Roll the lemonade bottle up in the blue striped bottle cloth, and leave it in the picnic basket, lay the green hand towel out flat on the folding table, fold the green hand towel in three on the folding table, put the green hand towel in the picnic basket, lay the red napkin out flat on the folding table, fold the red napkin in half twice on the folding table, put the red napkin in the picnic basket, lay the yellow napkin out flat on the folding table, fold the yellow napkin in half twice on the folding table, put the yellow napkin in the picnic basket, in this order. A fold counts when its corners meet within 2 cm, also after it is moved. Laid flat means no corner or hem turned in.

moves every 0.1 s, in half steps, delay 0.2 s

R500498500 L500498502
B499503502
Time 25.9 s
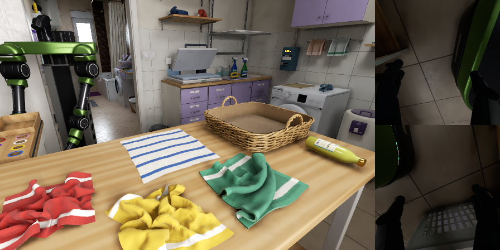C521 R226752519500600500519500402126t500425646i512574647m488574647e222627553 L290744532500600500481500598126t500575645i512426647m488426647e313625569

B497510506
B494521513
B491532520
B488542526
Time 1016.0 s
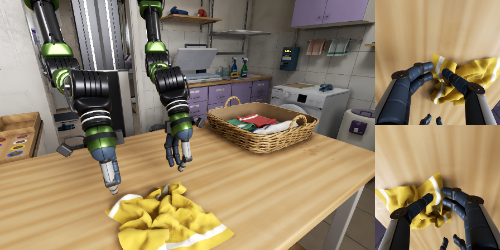C521 R459581347507600503459500591016t500483645i512516647m488516647e393524429 L496582372494600497552500415016t500517645i512484647m488484647e470521473

hold
hold
R501498504 L501498504
R503498504
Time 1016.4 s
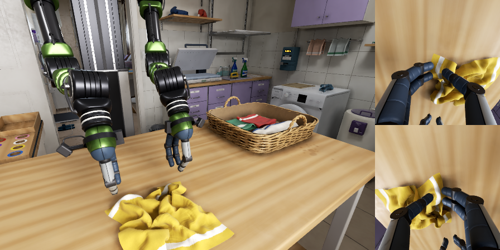C521 R459581347507600503459500591016t500483645i512516647m488516647e393524429 L497582372494600497552500415016t500517645i512484647m488484647e470521473

hold
hold
L500498502
hold
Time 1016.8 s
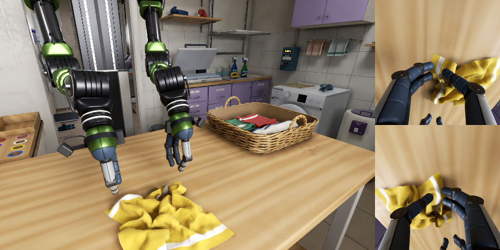C521 R459581347507600503459500591016t500483645i512516647m488516647e393524429 L497582372494600497552500415016t500517645i512484647m488484647e470521473

hold
R500510500498498500500 L498508498
R502524498498496502500 L497520494500502498500
R503534495498494502500 L495532493500504498500
R505538493500492502500 L494536491
R505540491500492500500 L494538491502506498500
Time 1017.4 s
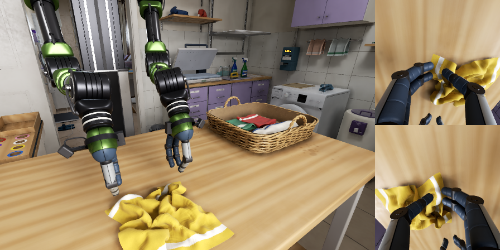C521 R459582347507600503459500591016t500483645i512516647m488516647e394524429 L497583372494600497552500415016t500517645i512484647m488484647e470520473

R503540491498492500500 L494538489
R503540493498492500500 L494536491502506498500
R503538495 L494534491
R502528498500494500500 L495524495
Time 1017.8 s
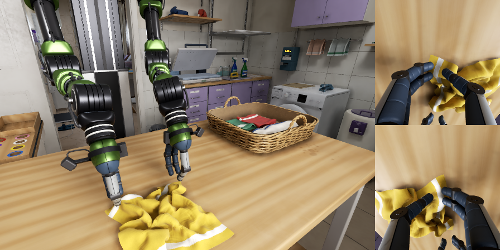C521 R460589346505600503455500589016t500483645i512516647m488516647e395522427 L496589370495600497550500413016t500517645i512484647m488484647e470518470

hold
hold
R500500502498500500500
hold
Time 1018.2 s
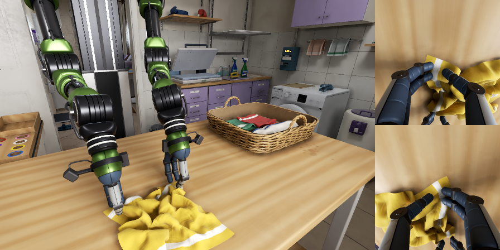C521 R461594345505600503452500588016t500483645i512516647m488516647e396521425 L495594368496600498548500413016t500517645i512484647m488484647e470516467

hold
hold
hold
R498500502 L500502502
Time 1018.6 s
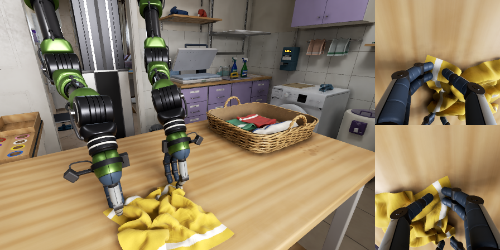C521 R461594345505600502452500588016t500483645i512516647m488516647e396521425 L495594368496600498548500413016t500517645i512484647m488484647e470516467

R498502502 L500504502
R498504502 L500506502
R500506502 L499506504
R500506502 L499506504
R500508502 L498506502
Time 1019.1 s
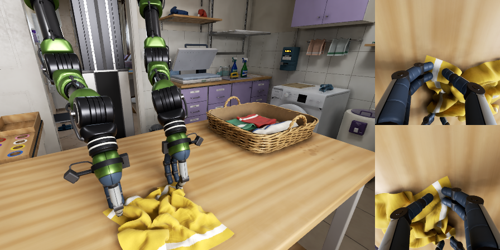C521 R461595345505600502452500588016t500483645i512516647m488516647e396521425 L495595368496600498548500413016t500517645i512484647m488484647e470516467

R498508502 L498506502
R498508502 L500506502
R498506502 L500506502
R499506504 L500506502
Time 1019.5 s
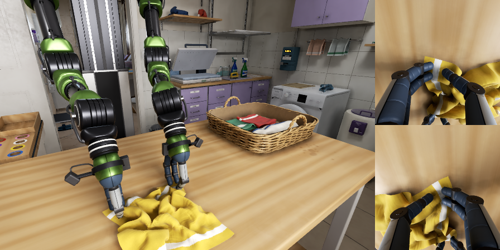C521 R461596344505600502452500588016t500483645i512516647m488516647e397520425 L495596368496600498549500413016t500517645i512484647m488484647e470516466

R498498502 L498498502
L501498504
hold
R500498502
